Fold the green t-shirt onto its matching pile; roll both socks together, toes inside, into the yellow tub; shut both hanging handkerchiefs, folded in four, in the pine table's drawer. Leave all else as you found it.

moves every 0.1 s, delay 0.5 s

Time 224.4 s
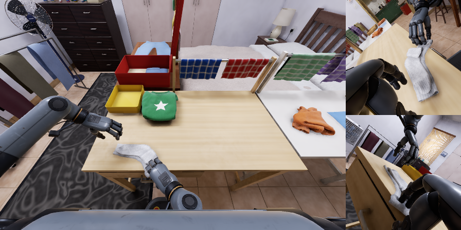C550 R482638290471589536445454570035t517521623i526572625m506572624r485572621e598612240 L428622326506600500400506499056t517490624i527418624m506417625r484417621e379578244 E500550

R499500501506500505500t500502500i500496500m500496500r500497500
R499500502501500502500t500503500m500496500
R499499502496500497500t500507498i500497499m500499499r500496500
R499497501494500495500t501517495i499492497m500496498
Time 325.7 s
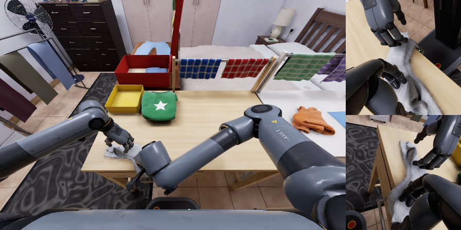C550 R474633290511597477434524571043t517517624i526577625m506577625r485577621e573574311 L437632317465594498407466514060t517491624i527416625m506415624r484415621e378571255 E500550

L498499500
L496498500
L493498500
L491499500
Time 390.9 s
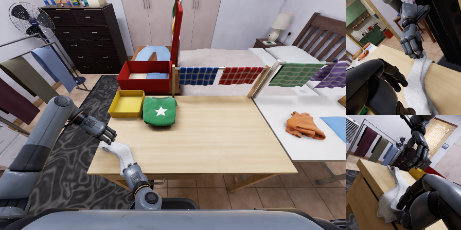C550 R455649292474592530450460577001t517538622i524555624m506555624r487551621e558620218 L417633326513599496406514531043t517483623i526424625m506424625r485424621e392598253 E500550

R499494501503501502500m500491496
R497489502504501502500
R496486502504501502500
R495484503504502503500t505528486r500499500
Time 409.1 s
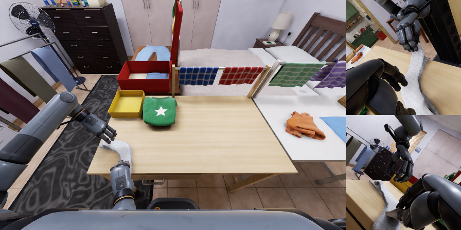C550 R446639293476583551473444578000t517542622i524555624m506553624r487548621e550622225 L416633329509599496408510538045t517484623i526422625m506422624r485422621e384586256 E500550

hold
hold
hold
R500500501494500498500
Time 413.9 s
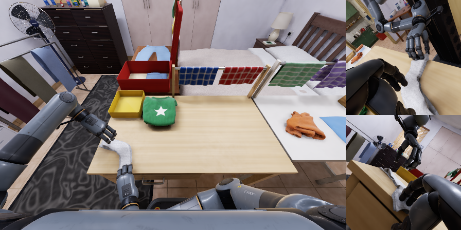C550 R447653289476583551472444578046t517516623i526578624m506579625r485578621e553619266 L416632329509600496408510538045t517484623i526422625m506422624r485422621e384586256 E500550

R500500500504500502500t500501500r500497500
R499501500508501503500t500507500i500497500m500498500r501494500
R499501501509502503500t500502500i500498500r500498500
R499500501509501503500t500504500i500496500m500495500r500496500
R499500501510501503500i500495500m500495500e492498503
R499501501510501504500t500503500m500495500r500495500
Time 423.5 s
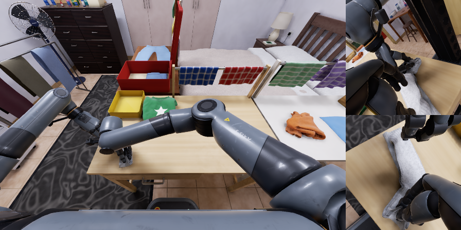C550 R441645308512580441478560577000t516541625i524554626m506553626r487547621e529566309 L408631331509599496408510538045t517484623i526422625m506422624r485422621e382581259 E500550

R500500501511500503500t501492499i501508498m500508499r499508500
R500500500510500503500t501497500i500503500m500502500r500503500
R500500500509500503500t500495500i500505501m500505500r500505500
R500500500510500503500t500496500i500504501m500504500r500505500
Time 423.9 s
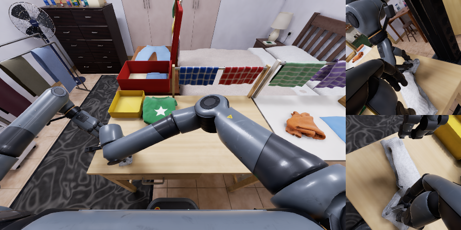C550 R440645309507590458475542587000t516538624i524555625m506555625r487555621e532564311 L406630332509599496408510538045t517484623i526422625m506422624r485422621e382580260 E500550

R500500501512500503500m500505500e496497499
R499500501514500504500t500497500i500503500r500503500
R499500501513500504500t500496500i500504500m500504500r500504500
R500501501512500504500
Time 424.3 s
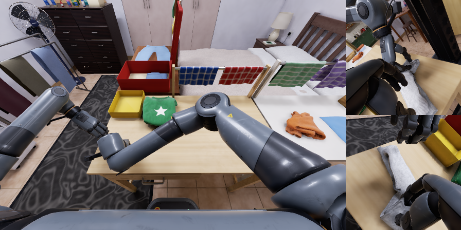C550 R440645310502596474473526593011t517533623i525561624m506560624r486560621e532563312 L406630332509599496408510538045t517484623i526422625m506422624r485422621e383580260 E500550

R500501501511500503500t500495500i500505500m500504500r500504500
R499501501509500503500r500503500e497507497
Ri500502500
hold
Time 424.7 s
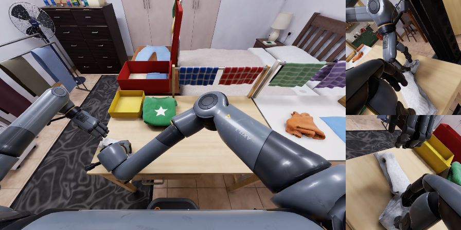C550 R440645310497600492472507596019t517529623i525564625m506565624r486565621e531562311 L406631332509599496408510538045t517484623i526422625m506422624r485422621e383580260 E500550

hold
R501499500506499502500t500497500i500503500m500503500r500503500e503509499
R501499500511497503500t500496501m500504500e506515498
R503500500509494503500i500503500r500503500
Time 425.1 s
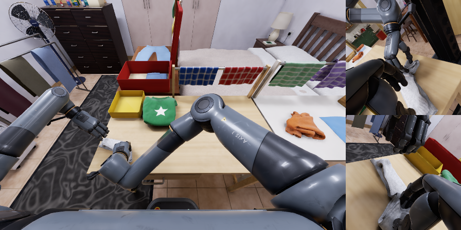C550 R439645312492599508472490596028t517524623i526570624m506569624r485570621e530564310 L406631332509599496408510538045t517484623i526422625m506422624r485422621e383580260 E500550

R505500502505490502500t500497500
R507500503503488502500t500498500
R509500503502488502500t500498500i500501500m500501500r500501500
R510499503502488501500
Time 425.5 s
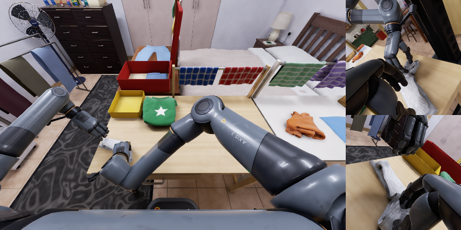C550 R439645312491599512472485595031t517523623i526571624m506570624r485571621e530566310 L406631332509599496408510538045t517484623i526422625m506422624r485422621e383580260 E500550

R511499502502488501500t499498500i500501500m500501500r500501500
R511500502502488502500
R511500502502489502500e516488506
R512500500501490501500
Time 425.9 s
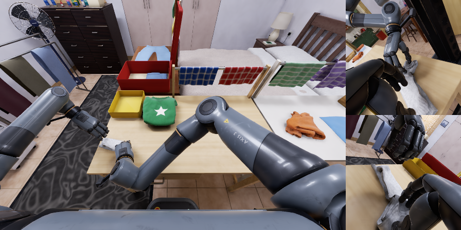C550 R441645313485597521461475588038t517519624i526573625m506574624r485574621e535566312 L406630332509599496408510538045t517484623i526422625m506422624r485422621e383580260 E500550

R512500499500491500500
R514500499500492500500t500501500
R514500499500492500500
R514500499499492500500
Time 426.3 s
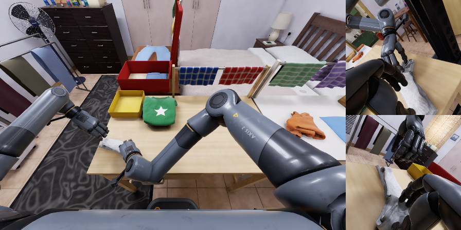C550 R445644314479595521446471579040t517518624i526574625m506575624r485575621e542562315 L406630332509599496408510538045t517484623i526422625m506422624r485422621e383580260 E500550

R512500499499492500500
R509500499500492500500e511494501
R506500499500493500500e507493501
hold
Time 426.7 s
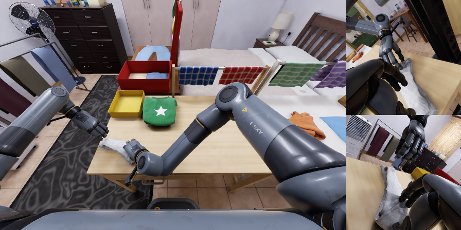C550 R451644314475595519435469570041t516517624i526575625m506575624r485575621e549558316 L406630332509599496408510538045t517484623i526422625m506422624r485422621e383580260 E500550

hold
R500500500500499500500
hold
hold
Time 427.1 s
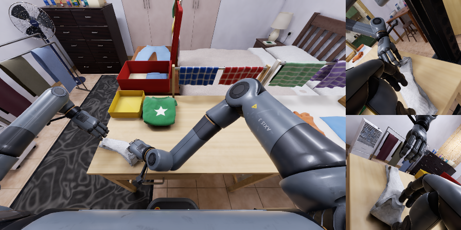C550 R456644313473595516427470561040t516518624i526575625m506575624r485575621e556555317 L406630332509599496408510538045t517484623i526422625m506422624r485422621e382580260 E500550

hold
hold
hold
hold
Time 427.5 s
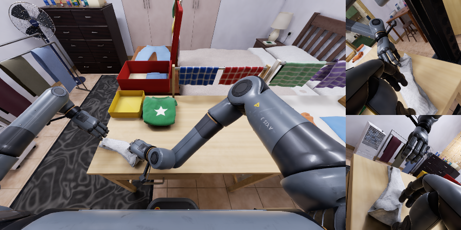C550 R457644313473595514425470559040t517518624i526575625m506575624r485575621e557554317 L406630332509599496408510538045t517484623i526422625m506422624r485422621e382580260 E500550

hold
hold
R502500497504501506500t500501500i500499500r500499500
R504500495509502512500t500502500m500499500r500498500
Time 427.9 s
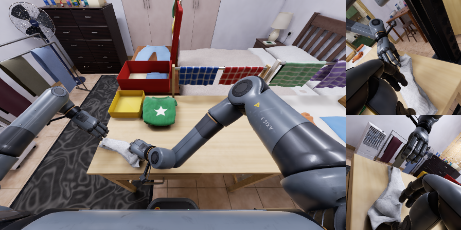C550 R457644313473595514425470558040t517518624i526575625m506575624r485575621e557554317 L406630332509599496408510538045t517484623i526422625m506422624r485422621e382580260 E500550

R507500494511502514500t501506499i500498500r500494500
R508500492511501514500t500502500r500498500e510526493
R506501491511501513500t500504500i500498500r500496500e506524493
R504501491510501513500t500509498i500495499m500497499e503524492
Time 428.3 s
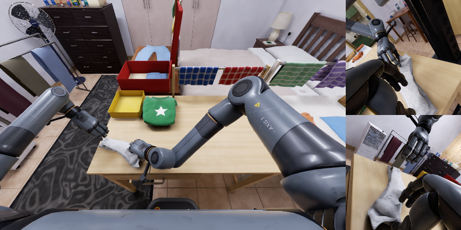C550 R457644313473595514425470558040t516518624i526575625m506575624r485575621e557554317 L406630332509599496408510538045t517484623i526422625m506422624r485422621e382580260 E500550

R501501491507501509500t500501500i500499500m500500501r500499500e500518494
R498501491504501505500t500504499i500497500m500498500r500498500
R496501492502502503500t500495501i500501500r500502500
R495500492502502502500t500497501m500498500
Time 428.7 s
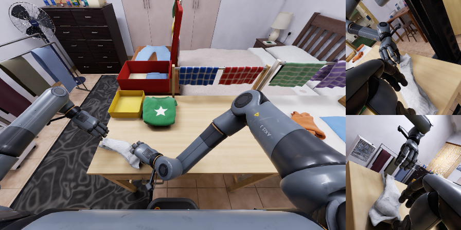C550 R459644311456585529434448554034t517522623i526573625m506574624r485571621e562565315 L406630332509599496408510538045t517484623i526422625m506422624r485422621e382580260 E500550

R495500493502501502500i500501500
R496500495501501502500t500501500i500499500m500498500r500498500
R498500498500501500500t500503499i500500501m500499500r500495500
R500500499498500498500t501513497i500495499m500497499
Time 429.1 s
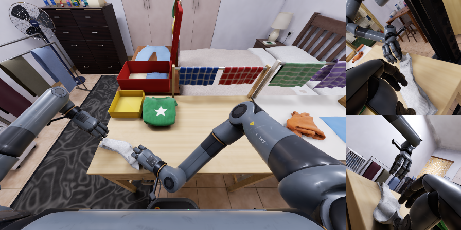C550 R459644308446575539443434549028t517526623i526570624m506573624r485569621e563574312 L406631332509599496408510538045t517484623i526422625m506422624r485422621e382580260 E500550

R500500500497500497500t500504500i500497500m500496500r500496500
R500499500498500497500i500496500m500496500r500495500
R500499499498500497500t500498502i500498501m500496501
R501500500497500497500t500501501i500496501m500496501r500495500
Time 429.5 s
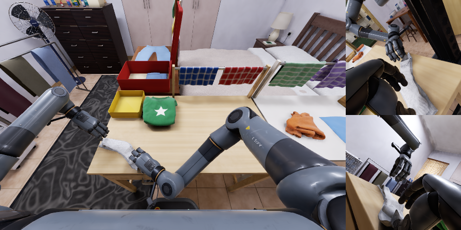C550 R457644305445572542446431548030t517524624i526570624m506570624r485570621e561578311 L406631332509599496408510538045t517484623i526422625m506422624r485422621e383580260 E500550

R501500500497500497500t500503500i500495500m500495500
R500500500497500497500t500505500i499494500m500494500
Rt500504499i500497499m500498499r500496500
R500499500500500499500t501514496i499492497m500496498r500496500
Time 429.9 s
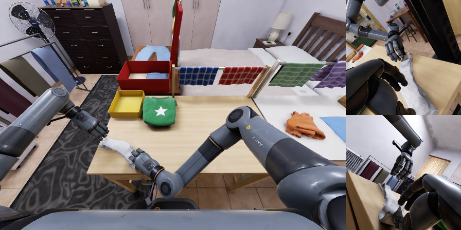C550 R457644305447575540444434551020t517530623i525567624m506566624r486564621e561577311 L406631332509599496408510538045t517484623i526422625m506422624r485422621e382580260 E500550

Rt500501500i500498500m500499500r500499500
Rt501506498i500496499m500497499r500497500
Rt501512495i499492497m500496498
Rt502517493i499489496m500494498r500496500
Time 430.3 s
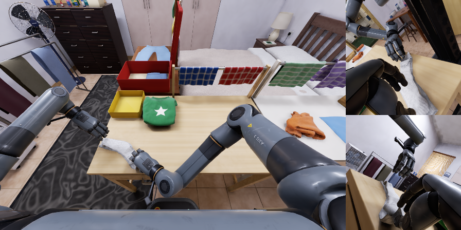C550 R457644304451579536441439553012t517532624i525561625m506561625r486559621e562575312 L406631332509599496408510538045t517484623i526422625m506422624r485422621e382580260 E500550

Rt501513495i499492497m500497499
Rt502509497i499493497m500499500
Rt502506499i499493498
Rt502503500i500494499m500500501
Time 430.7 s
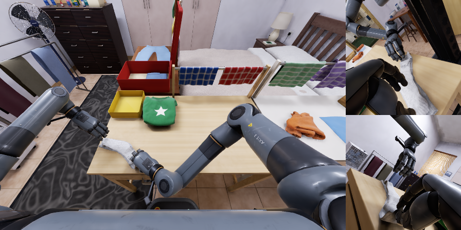C550 R457644304452580536441440553002t517539622i524556624m506558624r487556621e562575312 L406631332509599496408510538045t517484623i526422625m506422624r485422621e382580260 E500550

Rt502501500i500496499r500499500
Rt502500500m500500501r500498500
Rt502500500i500497499
Rt501499501
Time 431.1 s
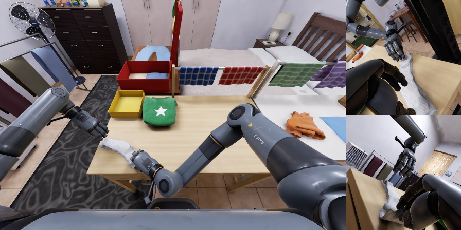C550 R457644304452580536441440553000t516544620i524556624m506554622r487553621e562575312 L406631332509599496408510538045t517484623i526422625m506422624r485422621e382580260 E500550

Ri500498500
Rt501499501i500499500m500501501
Rm500500501r500499500
hold
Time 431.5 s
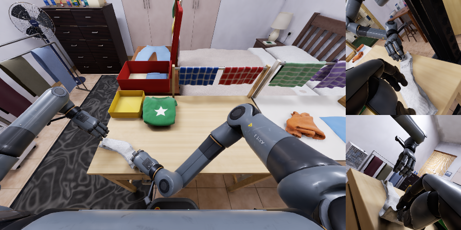C550 R457644304452580536441440553000t516542622i524555624m506554623r487552621e562575312 L406631332509599496408510538045t517484623i526422625m506422624r485422621e382580260 E500550

Ri500499500r500498500
hold
hold
hold
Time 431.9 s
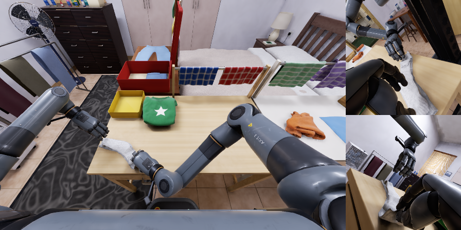C550 R457644304452580536441440553000t517539623i524555624m506554624r487551621e562575312 L406631332509599496408510538045t517484623i526422625m506422624r485422621e382580260 E500550

hold
hold
hold
hold
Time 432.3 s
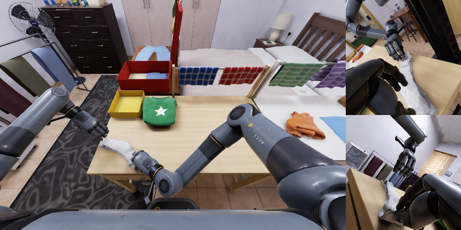C550 R457644304451580536441440553000t517538623i524554625m506554625r487549621e562575312 L406631332509599496408510538045t517484623i526422625m506422624r485422621e383580260 E500550

hold
hold
hold
hold
hold
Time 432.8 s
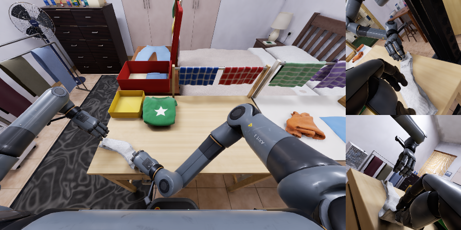C550 R457644304451580536441440553000t517538623i524554625m506554625r487548621e562575312 L406631332509599496408510538045t517484623i526422625m506422624r485422621e383580260 E500550

hold
hold
hold
hold
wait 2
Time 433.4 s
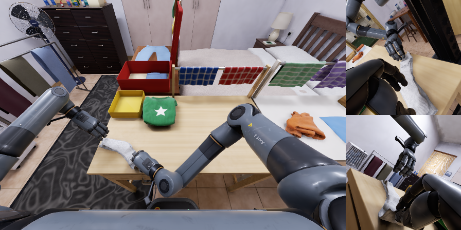C550 R457644304452580536441440553000t517538623i524554625m506554625r487548621e562575312 L406631332509599496408510538045t517484623i526422625m506422624r485422621e382580260 E500550

hold
hold
hold
hold
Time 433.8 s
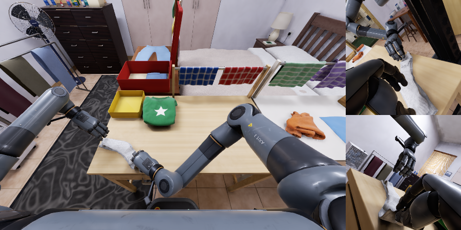C550 R457644304452580536441440553000t517538623i524554625m506554625r487548621e562575312 L406631332509599496408510538045t517484623i526422625m506422624r485422621e382580260 E500550

hold
hold
hold
hold
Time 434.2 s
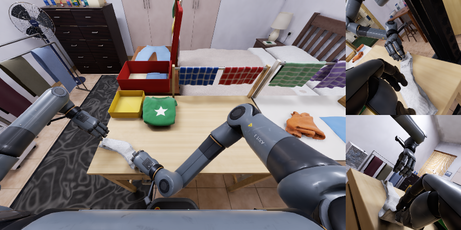C550 R457644304452580536441440553000t517538623i524554625m506554625r487548621e562575312 L406631332509599496408510538045t517484623i526422625m506422624r485422621e382580260 E500550

hold
hold
hold
hold
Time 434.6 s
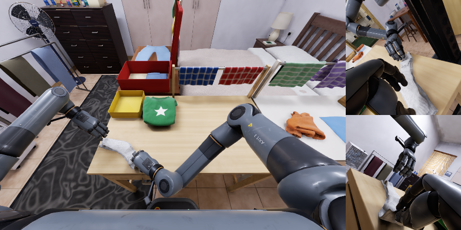C550 R457644304452580536441440553000t517538623i524554625m506554625r487548621e562575312 L406631332509599496408510538045t517484623i526422625m506422624r485422621e382580260 E500550

hold
hold
hold
hold
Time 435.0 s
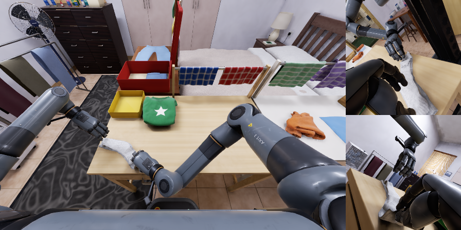C550 R457644304452580536441440553000t517538623i524554625m506554625r487548621e562575312 L406631332509599496408510538045t517484623i526422625m506422624r485422621e382580260 E500550

hold
hold
hold
hold
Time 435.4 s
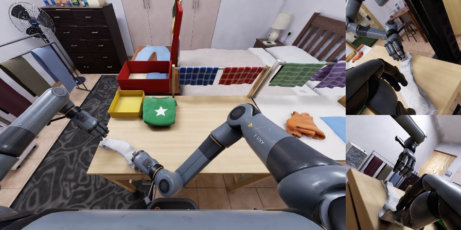C550 R457644304452580536441440553000t517538623i524554625m506554625r487548621e562575312 L406631332509599496408510538045t517484623i526422625m506422624r485422621e382580260 E500550

hold
hold
R500501501496500496500e497493503
R499501501493500493500t500507498i500495499m500497499
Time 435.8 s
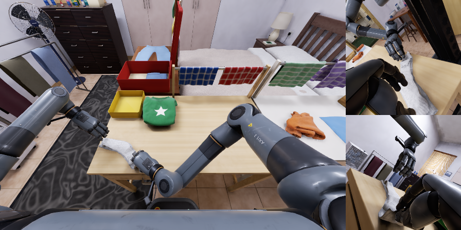C550 R457644304452580536441440553000t517538623i524554625m506554625r487548621e562575312 L406631332509599496408510538045t517484623i526422625m506422624r485422621e382580260 E500550

R499500500495500495500t502519493i499489496m500494498
Rt504529486i499482492m500491496
Rt505531484i498480491m500492496r500499500
R500500500500500499500i498479490m500493496
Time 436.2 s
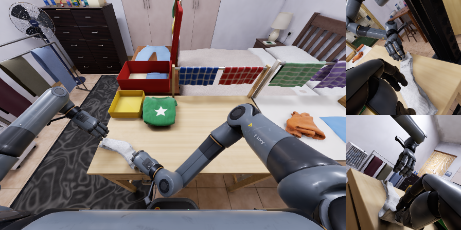C550 R457644304452580535440441554000t517538623i524554625m506554625r487548621e562575312 L406631332509599496408510538045t517484623i526422625m506422624r485422621e382580260 E500550

R498499502496500494500
R496497503491500490500m500493496
R495495505489500488500e492476507
R495494506489500487500e488472507
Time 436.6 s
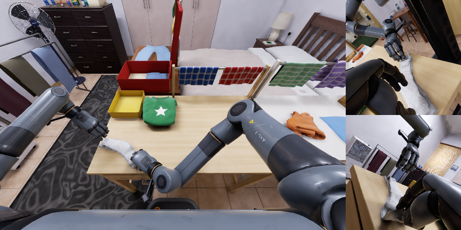C550 R457644304457585530437448557000t516543622i524554625m506550623r487548621e561572313 L406630332509599496408510538045t517484623i526422625m506422624r485422621e383580260 E500550

R494493506489500487500e486471506
R494494506489500487500e485471505
R493496507489501487500e479471503
R492497507488501487500e475467501
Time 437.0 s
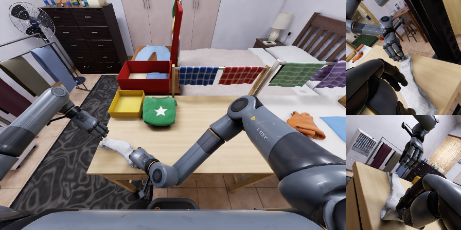C550 R456644305466591523432460561000t516544622i524554625m506550623r487548621e560568314 L406630332509599496408510538045t517484623i526422625m506422624r485422621e382580260 E500550

R492498508488500486500t506528485
R492498509488500486500
R492499509488501486500
R492499508488501486500
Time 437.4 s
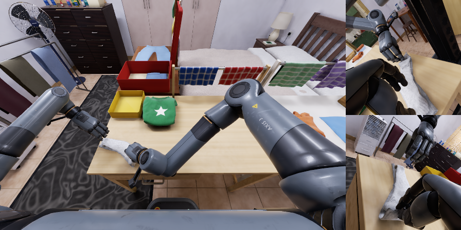C550 R454642307485599506426484566000t516544622i524554625m506550623r487548621e555556317 L406631332509599496408510538045t517484623i526422625m506422624r485422621e382580260 E500550

R492500508488500487500e464477486
R492501508489500487500
R491503507489501487500
R492504506489501487500
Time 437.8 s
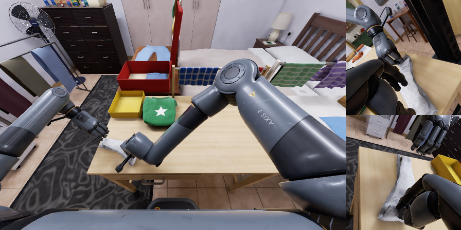C550 R451642310505599488426512566000t516545622i524554625m506550623r487548621e543543317 L406631332509599496408510538045t517484623i526422625m506422624r485422621e383580260 E500550

R494505504489500488500
R496504502489499489500e488532495 Le500500499
R498502500493499493500e494523497
R500500500498500497500
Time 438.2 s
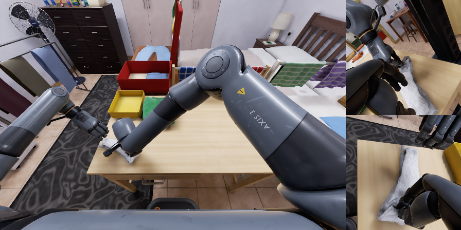C550 R448642313524593471431537562000t516545621i524555625m506550623r487548621e529534311 L406631332509599496408510538045t517484623i526422625m506422624r485422621e383580260 E500550

hold
R500500500
hold
R500503500
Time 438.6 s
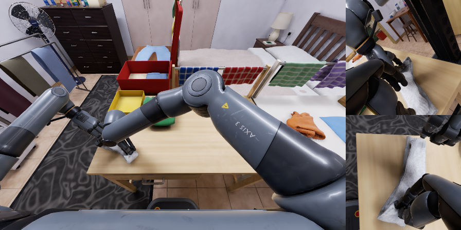C550 R446643314539581457439558554000t516546621i524555625m506550623r487548621e522545309 L406631332509600496408510538045t517484623i526422625m506422624r485422621e383580260 E500550

R500504500e504507501
R500503500503500503500e511507505
R501501500506500506500e516502508
R501500500507500507500t504519491i499484493m500495498r500502500
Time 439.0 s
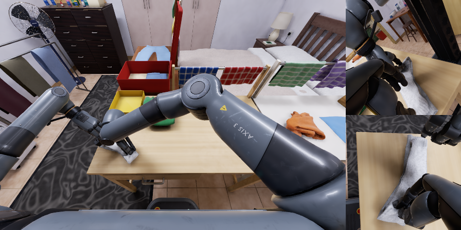C550 R446643314540580456440559554000t516546621i524555625m506550623r487548621e521547309 L406631332509599496408510538045t517484623i526422625m506422624r485422621e382580260 E500550

R500499500507500508500t502504499i499493497m500501500r499506500
R500500500506500508500t501491502i500502499m500507501r499509500
R500500500506500507500i500500499m500505500r499506500
R501500500507500507500t502488502i500503499m500507501r499506500
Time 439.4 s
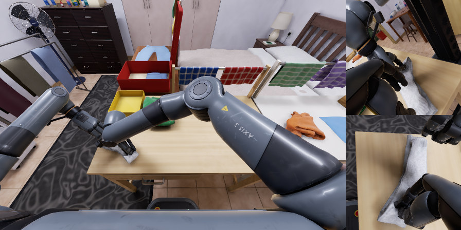C550 R446645315538583459438556556000t516546621i524555625m506550623r487548621e523549310 L406631332509599496408510538045t517484623i526422625m506422624r485422621e383580260 E500550

R501500500507500508500t501494501i500503500m500504501
R501500500506500508500t500496500i500504500m500504500r500504500
R500500500506500507500i500503500m500503500r500503500
R500501500507500507500
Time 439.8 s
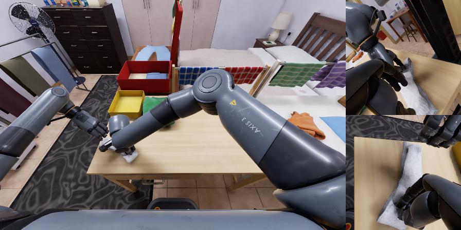C550 R446645315528590468433542560000t516542622i524557625m506554624r487554621e529546312 L406630332509599496408510538045t517484623i526422625m506422624r485422621e383580260 E500550

R500501499507500508500t500498500i500503500m500503500r500503500
R500501499507500509500t500497500i500503500m500503500r500503500
R500501500509500510500t500497500r500503500
R501502500510500511500t500496500i500504500m500504500r500504500
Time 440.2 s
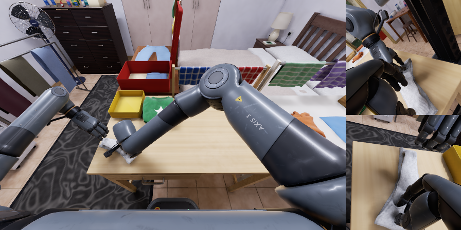C550 R445644315517596477428528564010t517533624i525560624m506560624r486560621e532544314 L406630332509599496408510538045t517484623i526422625m506422624r485422621e382580260 E500550

R501502499510500512500i500503500m500503500
R500502499510500512500t500495500i500505500m500505500r500505500
R499501499509500511500m500503500
R500501500505500506500t500497500i500502500
